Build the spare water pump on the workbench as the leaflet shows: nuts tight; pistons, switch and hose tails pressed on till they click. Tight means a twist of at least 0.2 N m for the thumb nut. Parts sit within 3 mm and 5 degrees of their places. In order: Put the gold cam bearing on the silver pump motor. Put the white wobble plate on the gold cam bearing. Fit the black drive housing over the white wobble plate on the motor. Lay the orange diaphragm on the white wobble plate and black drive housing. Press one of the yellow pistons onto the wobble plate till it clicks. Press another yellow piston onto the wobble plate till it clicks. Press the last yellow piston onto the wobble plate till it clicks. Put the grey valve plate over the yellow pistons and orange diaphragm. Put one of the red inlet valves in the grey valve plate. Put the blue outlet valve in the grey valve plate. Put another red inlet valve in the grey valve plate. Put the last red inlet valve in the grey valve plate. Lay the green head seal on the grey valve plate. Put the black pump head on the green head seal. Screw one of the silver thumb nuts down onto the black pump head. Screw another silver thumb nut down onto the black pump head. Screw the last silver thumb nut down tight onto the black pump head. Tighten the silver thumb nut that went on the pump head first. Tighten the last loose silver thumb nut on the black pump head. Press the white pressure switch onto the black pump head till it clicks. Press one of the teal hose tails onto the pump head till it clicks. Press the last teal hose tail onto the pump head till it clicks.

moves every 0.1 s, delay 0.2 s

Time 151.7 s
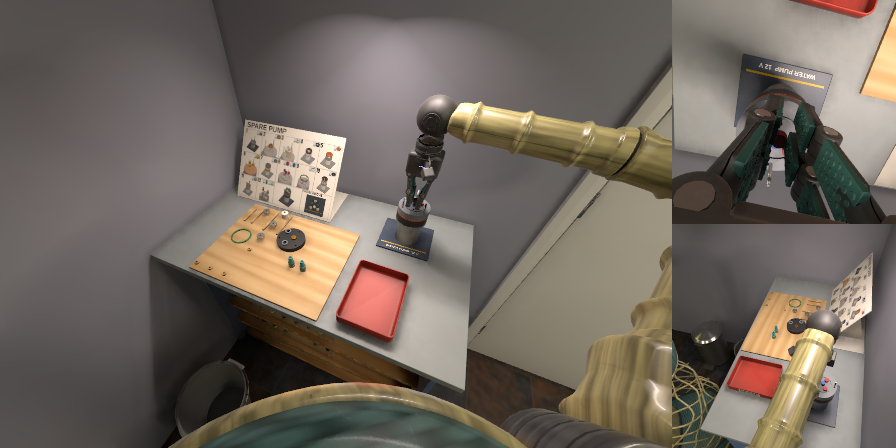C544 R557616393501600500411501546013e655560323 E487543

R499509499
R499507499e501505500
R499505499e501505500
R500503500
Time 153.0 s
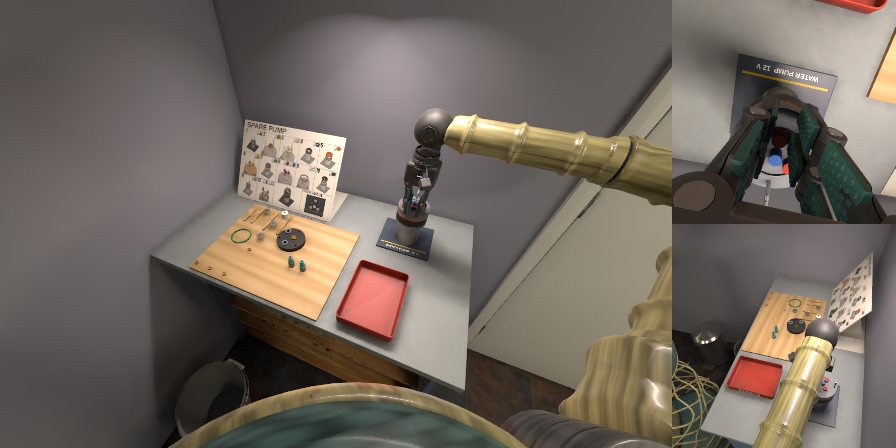C544 R557622393501600500411500546019e655562323 E487543

R497481499
R493471499499501500500
R478473500499503501495
R457484501499506501500e475487526
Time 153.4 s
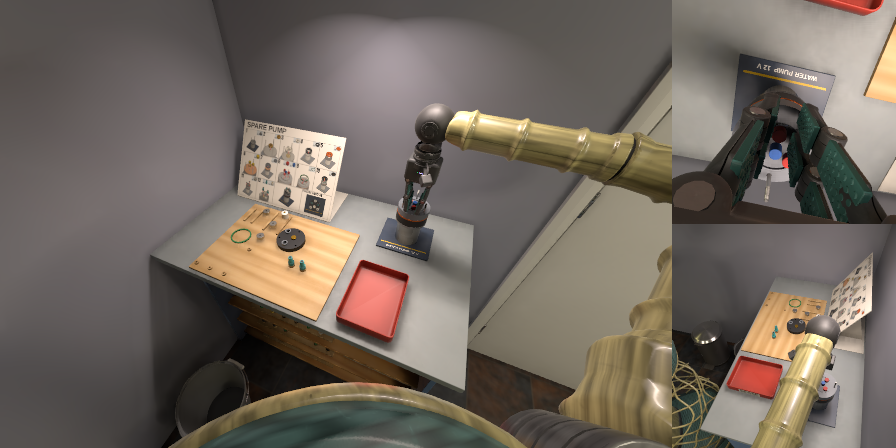C544 R557618392500600500411500546019e655561323 E487543

R444496500498509501500e466488534
R441504500497511501500e464489534
R443508500497511502500e463494533
R446511500497511502500e464496530
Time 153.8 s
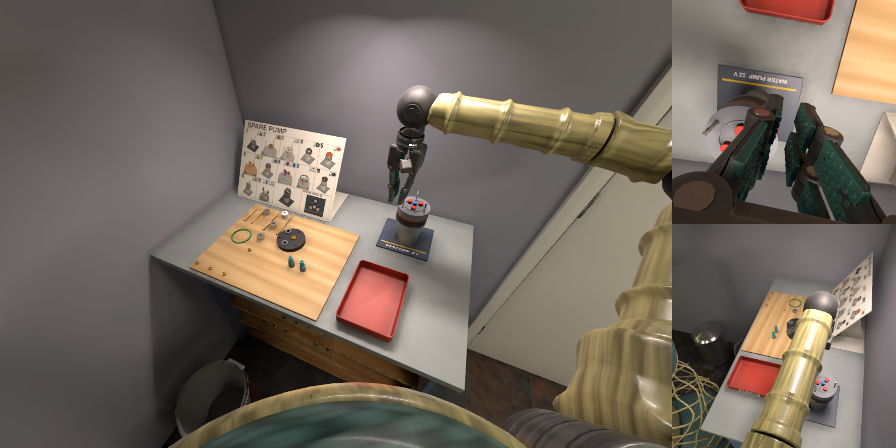C544 R542611393499600498415500553014e646555332 E487543

R446514500498512503500e465496527
R446515500498513503500e464499526
R446515499497514504500e464502525
R446516500497515504500e464503523
